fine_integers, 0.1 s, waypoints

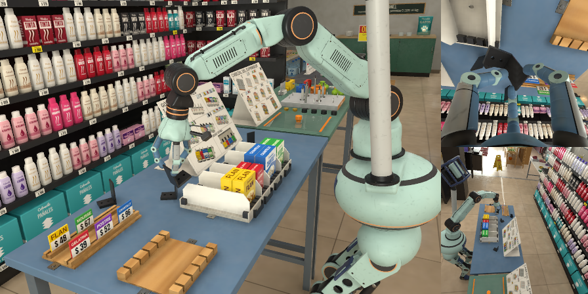R 415 493 155, 17 8 -98, 23 97 11, 34, tips 0 -21 143, 26 10 145, -25 9 145. Base. Camera -217 1225 565, 50 -79 -35, -85 -53 -3
41517,49341,15524,3558,29586,1436,3446,0,-2088,14336,2612,1024,14543,-2503,946,14510,0,0,0

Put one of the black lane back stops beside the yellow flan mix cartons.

38280,44352,16479,-8946,31611,841,2032,0,-2076,14332,1418,824,14172,-1381,761,14157,-10,100,0
